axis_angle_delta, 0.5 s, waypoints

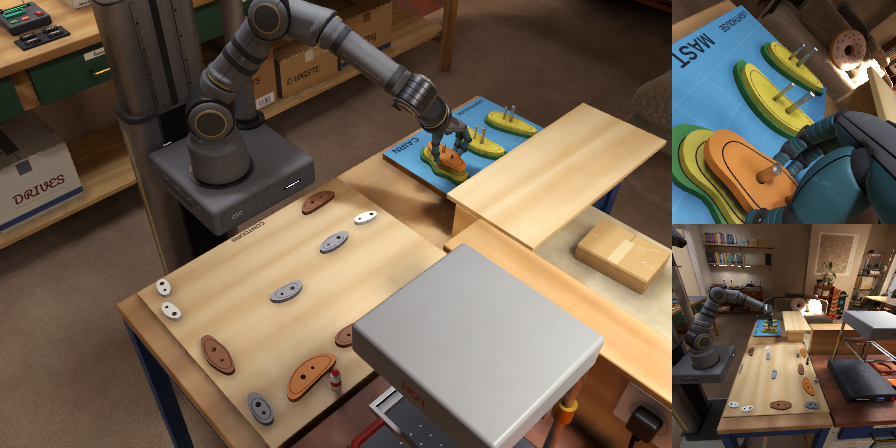R 432 351 64, 0 0 -100, 20 98 0, 38, tips 13 13 105, 18 64 105, 3 64 105. Base. Camera 1124 -552 916, -56 47 -69, 66 75 -2

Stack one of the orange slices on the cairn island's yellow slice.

position: 0.0 0.0 -1.3; gripper: 2.4; thumb: 0.1 1.8 -0.3; index: -0.1 -1.2 -0.2; middle: 0.0 -0.7 -0.1
base: 0.0 0.0 0.0
